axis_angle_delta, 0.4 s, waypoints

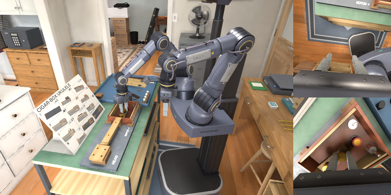R 495 -4 908, 0 0 -100, -83 -55 0, 24. L 300 329 1116, 0 0 -100, -30 -96 0, 58. Base. Camera 479 1031 1606, -11 -85 -51, -99 14 -2

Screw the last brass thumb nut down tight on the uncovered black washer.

right position: 0.0 0.0 0.1; rotation: 0.00 0.00 -1.00 22.4; gripper: 1.5
left position: 0.0 0.0 0.0
base: 0.0 0.0 0.0
